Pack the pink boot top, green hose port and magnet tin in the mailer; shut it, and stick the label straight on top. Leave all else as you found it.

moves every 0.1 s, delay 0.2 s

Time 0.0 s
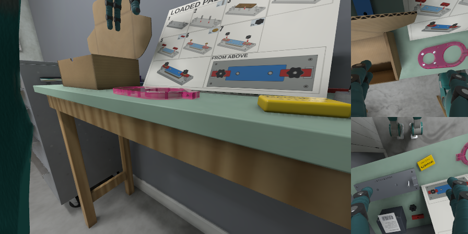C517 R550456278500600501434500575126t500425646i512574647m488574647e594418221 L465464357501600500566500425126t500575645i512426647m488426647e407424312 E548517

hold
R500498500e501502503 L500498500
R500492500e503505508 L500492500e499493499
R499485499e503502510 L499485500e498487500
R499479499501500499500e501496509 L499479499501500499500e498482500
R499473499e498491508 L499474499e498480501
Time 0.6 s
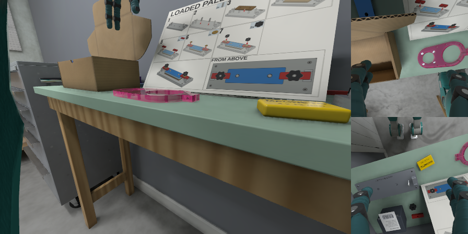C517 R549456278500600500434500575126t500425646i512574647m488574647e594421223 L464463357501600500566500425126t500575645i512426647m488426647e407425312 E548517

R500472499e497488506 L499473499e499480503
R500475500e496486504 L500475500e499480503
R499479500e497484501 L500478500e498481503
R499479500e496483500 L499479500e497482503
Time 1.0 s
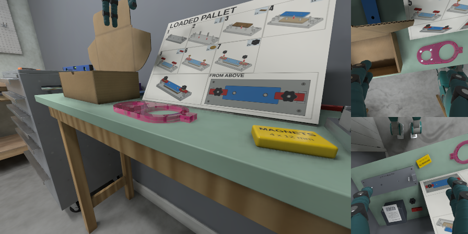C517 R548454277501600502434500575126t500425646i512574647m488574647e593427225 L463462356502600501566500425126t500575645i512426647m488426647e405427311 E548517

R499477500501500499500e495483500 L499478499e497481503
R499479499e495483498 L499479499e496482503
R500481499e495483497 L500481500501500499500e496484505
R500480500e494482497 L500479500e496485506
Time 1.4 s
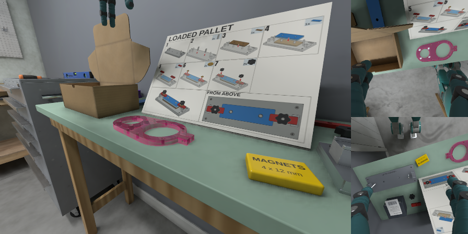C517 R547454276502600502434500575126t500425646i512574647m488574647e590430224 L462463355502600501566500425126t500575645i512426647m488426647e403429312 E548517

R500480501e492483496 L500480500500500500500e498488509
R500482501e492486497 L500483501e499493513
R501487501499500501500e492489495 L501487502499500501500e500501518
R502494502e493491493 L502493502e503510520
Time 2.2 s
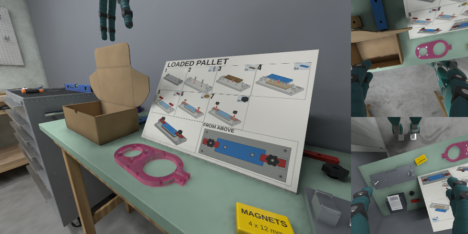C517 R546465275500600500434500575126t500425646i512574647m488574647e583439219 L461472354501600500566499425126t500575645i512426647m488426647e401445321 E548517

hold
E488500
hold
hold
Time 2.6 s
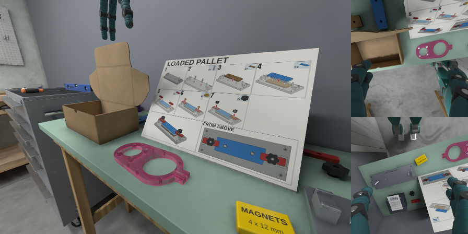C517 R546464275500600500434500575126t500425646i512574647m488574647e583439220 L461472354500600500566500425126t500575645i512426647m488426647e402446321 E548517

hold
hold
hold
hold
B500501500
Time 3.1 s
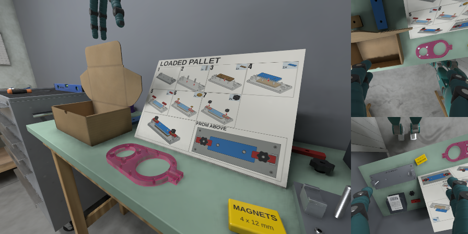C517 R544464277500600501431500572126t500425646i512574647m488574647e584439223 L456472352500600500569500428126t500575645i512426647m488426647e398446317 E546517

B499503501
B498506502
B497509502
B497512502
B496513503
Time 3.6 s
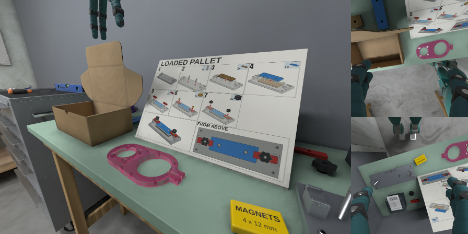C517 R544464277500600501431500572126t500425646i512574647m488574647e583439223 L456471352500600500569500428126t500575645i512426647m488426647e398446317 E546517

B496515504
B495518504
B494521504
B493522505
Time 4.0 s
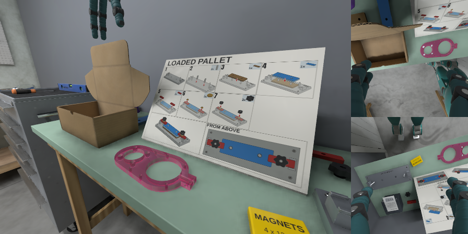C517 R544464277500600501431500572126t500425646i512574647m488574647e583439223 L456471352500600500569500428126t500575645i512426647m488426647e398446317 E546517

B493524506
B492526506
B492528506
B491530507
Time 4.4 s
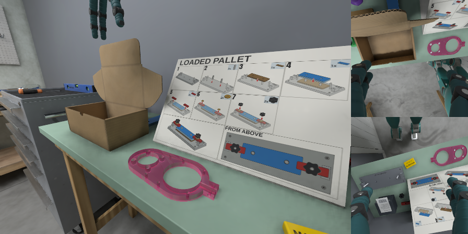C517 R544464277500600501431500572126t500425646i512574647m488574647e584439223 L456471352500600500569500428126t500575645i512426647m488426647e398446317 E546517

B491531507
L499500500 B491532507
B490534508
B489536509
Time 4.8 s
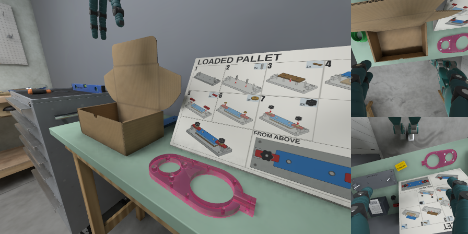C517 R544464277501600501431500572126t500425646i512574647m488574647e584439223 L456471352500600500569500428126t500575645i512426647m488426647e398446317 E546517

B489537509
B489538508
B489538508
B489539509
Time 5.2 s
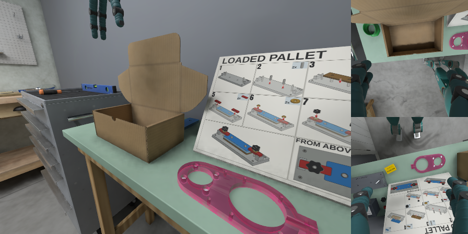C517 R544464277500600501431500572126t500425646i512574647m488574647e584439223 L456471352500600500569500428126t500575645i512426647m488426647e398445317 E546517

B488539509
B488539509
B488540509
B488540509
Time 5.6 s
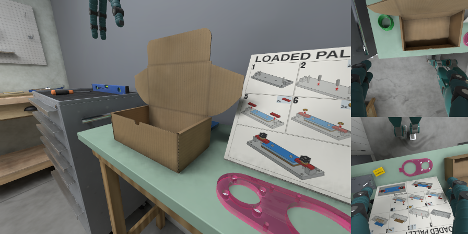C517 R544464277500600501431500572126t500425646i512574647m488574647e584439223 L456471352500600500569500428126t500575645i512426647m488426647e398445317 E546517

R500500501 B488540509
B489539509
B489539509
B489538509
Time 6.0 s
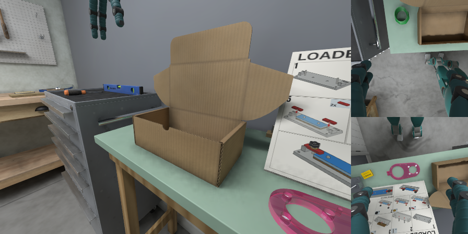C517 R544464277500600501431500572126t500425646i512574647m488574647e584439223 L456471352500600500569500428126t500575645i512426647m488426647e398445317 E546517

B489537509
B489537509
B489535508
B490534507
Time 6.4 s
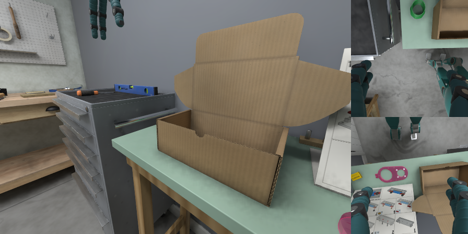C517 R544464277501600501431500572126t500425646i512574647m488574647e583439223 L456471352500600500569500428126t500575645i512426647m488426647e398445317 E546517

B490533507
B491532508
B491530507
B492528506
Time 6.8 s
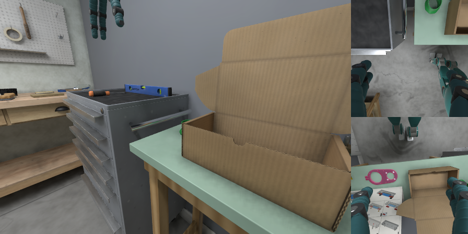C517 R544464277501600501431500572126t500425646i512574647m488574647e583439223 L456471352500600500569500428126t500575645i512426647m488426647e398445317 E546517

B492526506
B493524506
B494522505
B494520505
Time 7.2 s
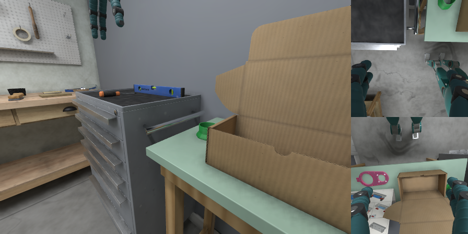C517 R544464277501600501431500572126t500425646i512574647m488574647e583439223 L456471352500600500569500428126t500575645i512426647m488426647e398445317 E546517

B494518504
B495516503
B496514503
B497511503
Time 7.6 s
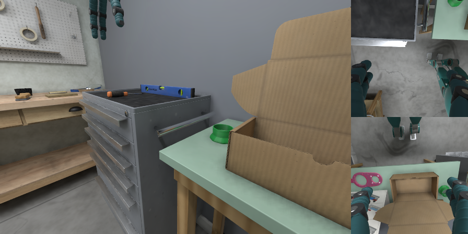C517 R544464277501600501431500572126t500425646i512574647m488574647e583439223 L456471352500600500569500428126t500575645i512426647m488426647e398445317 E546517

B498509502
B499506501
B499504501
hold
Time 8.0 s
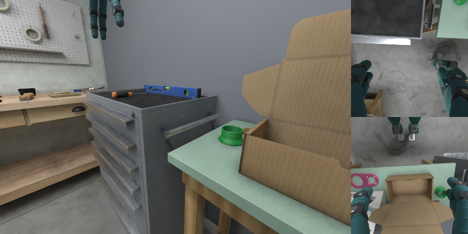C517 R544464277501600501431500572126t500425646i512574647m488574647e584439223 L456471352501600500569500428126t500575645i512426647m488426647e398445317 E546517

hold
hold
hold
hold
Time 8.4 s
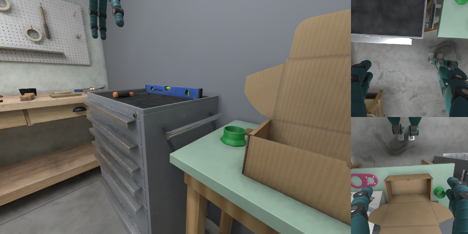C517 R544464277501600501431500572126t500425646i512574647m488574647e584439223 L456471352500600500569500428126t500575645i512426647m488426647e398445317 E546517

hold
E491499
E466498
E432497
E400495
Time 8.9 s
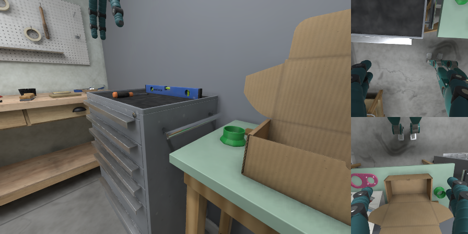C517 R544464277501600501430500572126t500425646i512574647m488574647e583439224 L455471352500600500570500429126t500575645i512426647m488426647e397445316 E545517

E380494
E376494
E389494
E418496
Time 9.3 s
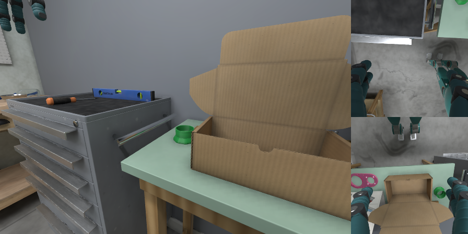C516 R523464290500600501409500542126t500425646i512574647m488574647e579440254 L413472328500600501591500458126t500575645i512426647m488426647e372446274 E525516

hold
hold
hold
hold
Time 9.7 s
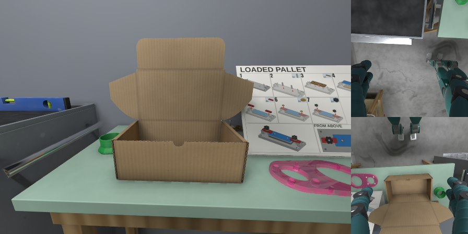C515 R496465294500600501400500503126t500425646i512574647m488574647e562440283 L381472286500600501600500497126t500575645i512426647m488426647e364446220 E501514

hold
hold
hold
R504517515510505507500t500507500i500494500m500494500e526500498
R509535531520510514500t500512500i500488500m500488500e549506496
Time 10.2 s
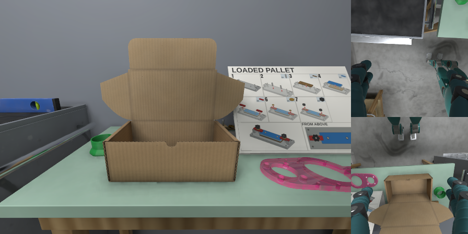C515 R495465294500600501400500501126t500425646i512574647m488574647e561440285 L379472283500600501600500499126t500575645i512426647m488426647e364446217 E500514

R514540537523512518500t500511500i500489500m500489500e557520497
R514536536524510521500t500509499i500490499m500490499e556530495
R515534533523508524500t500507500i500489500m500489500e559539491
R516528528523505526500t500506500i500489500m500489500
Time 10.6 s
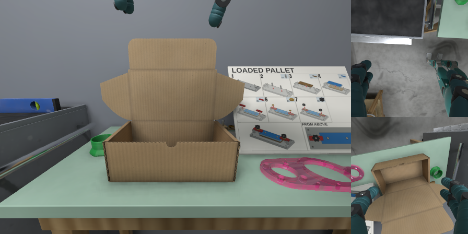C515 R498478308482594530403478511108t500437646i512562647m488562647e577444284 L379472284500600501600500499126t500575645i512426647m488426647e364446217 E500514

R520526521520503526500t500506500i500488500m500488500
R524522514518501525500t500506500i500489500m500489500
R527519509515499523500t500507500i500489500m500489500
R528517504512497521500t500508500i500488500m500488500
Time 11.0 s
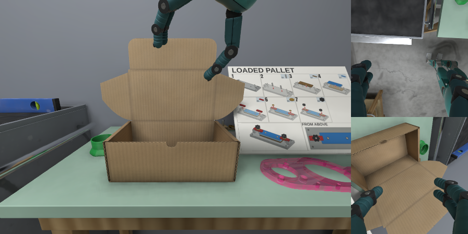C515 R506490320454567559419441505087t500444646i512549647m488549647e602462277 L379472284500600501600500499126t500575645i512426647m488426647e364446217 E500514

R528515501510494519500t500509500i500495500m500495500
R526513498509491515500t500509500i500495500m500495500
R523510496508488511500t500509500i500497500m500497500e525496461
R519507496507487508500t500509500e517479471
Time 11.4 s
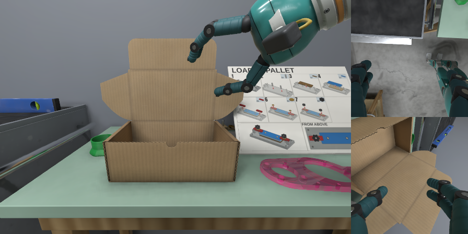C515 R518497321434540564440421488068t500454646i512538647m488538647e623478258 L379472284500600501600500499126t500575645i512426647m488426647e364446217 E500514

R511503496504489504500t500505499i500492499m500492499e508473485
R506500498502492501500t500502500i500499500m500499500
R504500500502494500500t500506499i500496499m500496499
R503500500502494500500t500501500i500502500m500502500
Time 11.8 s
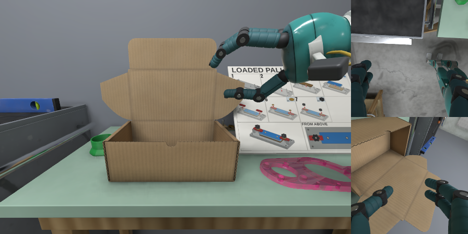C515 R524499319421528554451418472053t500463645i512533646m488533646e631472246 L379472283500600501600500499126t500575645i512426647m488426647e364446217 E500514

R505500499501494500500i500502500m500502500
R507499500501494499500
R507500499501492497500
R505501498501490495500
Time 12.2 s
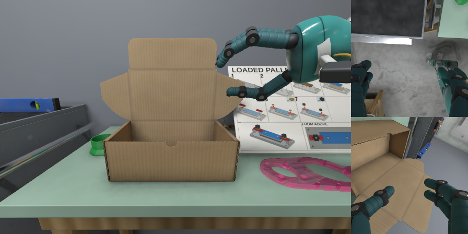C515 R526498319416527548454418465052t500464645i512534646m488534646e630459246 L379472283500600501600500499126t500575645i512426647m488426647e364446217 E500514

R505501498500489494500
R507504499499487490500
R509506501499486486500e483473510
R513509504497488482500e482476511
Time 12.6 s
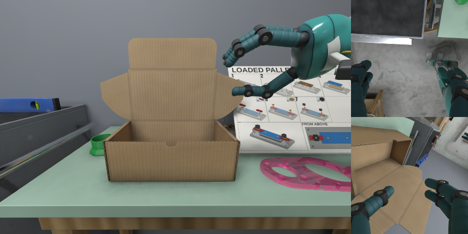C515 R529499318412533535454422457054t500464645i512535646m488535646e625446247 L379472284500600501600500499126t500575645i512426647m488426647e364446217 E500514

R517513506495490479500e481479512
R521516509493494477500e481482512
R523519510492498477500e480483513
R526520510491501477500e479484513
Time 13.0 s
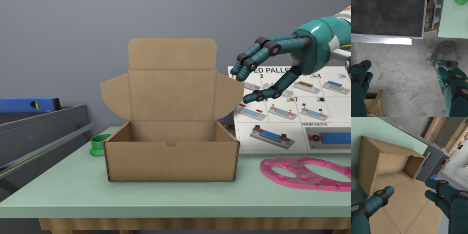C515 R536504319420558518442434452054t500464645i512535646m488535646e618436252 L379472283500600501600500499126t500575645i512426647m488426647e364447217 E500514

R528521509491504476500e479487512
R529522506491507477500e482490511
R530521504491508478500e483491510
R530520502492509479500e485493509
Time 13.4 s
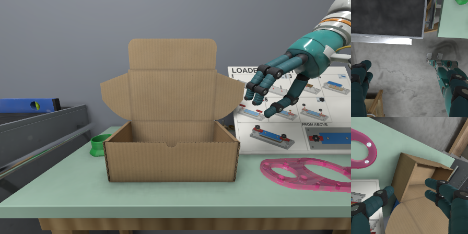C515 R548513323445583510421452462054t500464645i512535646m488535646e609430257 L379473284500600500600500499126t500575645i512426647m488426647e364446217 E500514

R528520500493510481500e488497509
R526519497493511483500e491499508
R524517496494511484500e493500507
R521514496496510485500e494501507
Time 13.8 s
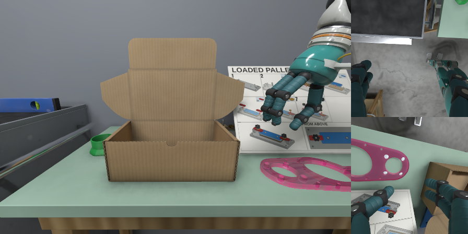C515 R562522323473596505406475479054t500464645i512535646m488535646e603427261 L379472284500600500600500499126t500575645i512426647m488426647e364446217 E500514

R518513496496509487500e495503507
R515512497497509490500e496504506 Le499500500
R512510497498508491500e497505506
R506504499
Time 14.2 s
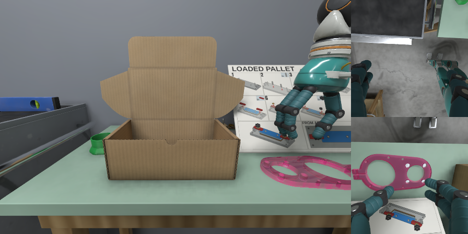C515 R570527322492600501401492494054t500464645i512535646m488535646e601427264 L379471284500600501600500499126t500575645i512426647m488426647e364445217 E500514

R503505498499501498500
hold
hold
R500510500500500501500e504507502
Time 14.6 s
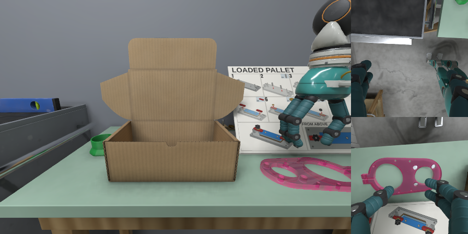C515 R574531321500600500400500501054t500464645i512535646m488535646e600430265 L379472284500600501600500499126t500575645i512426647m488426647e364446217 E500514

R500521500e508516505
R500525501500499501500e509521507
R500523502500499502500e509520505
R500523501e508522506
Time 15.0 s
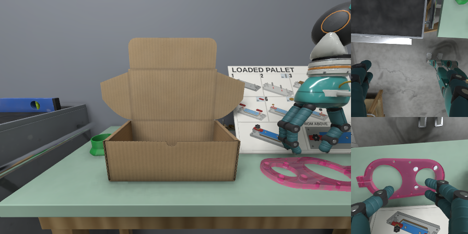C515 R574536321499600500400499501054t500464645i512535646m488535646e601433267 L379472284500600500600500499126t500575645i512426647m488426647e364446217 E500514

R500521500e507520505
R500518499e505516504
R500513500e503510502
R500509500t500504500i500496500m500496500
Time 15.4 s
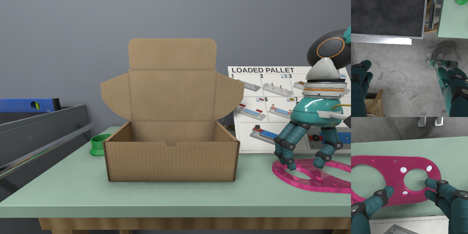C515 R574546321498600499400498500054t500464645i512535646m488535646e605442269 L379472284500600501600500499126t500575645i512426647m488426647e364446217 E500514

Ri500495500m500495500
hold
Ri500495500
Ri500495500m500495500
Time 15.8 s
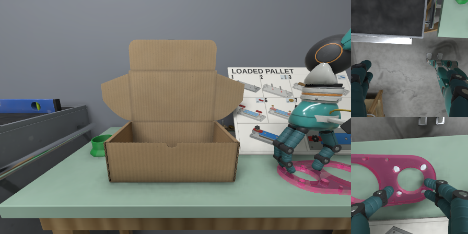C515 R574547322499600500400499500052t500463645i512532646m488534646e605445270 L379473284500600501600500499126t500575645i512426647m488426647e364447218 E500514

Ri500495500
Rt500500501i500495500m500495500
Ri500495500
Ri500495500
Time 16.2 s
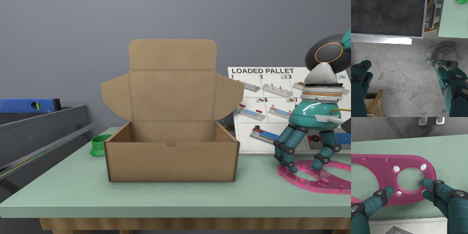C515 R574547322499600500400499501048t500464645i512528646m488531646e605444270 L379473284500600501600500499126t500575645i512426647m488426647e364447218 E500514

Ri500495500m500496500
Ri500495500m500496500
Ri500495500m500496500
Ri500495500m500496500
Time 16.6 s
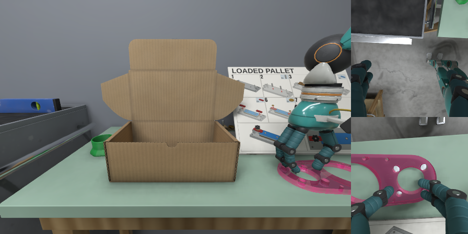C515 R574547322500600500400500501043t500464645i512522646m488527646e605444271 L379473284500600501600500499126t500575645i512426647m488426647e364447218 E500514

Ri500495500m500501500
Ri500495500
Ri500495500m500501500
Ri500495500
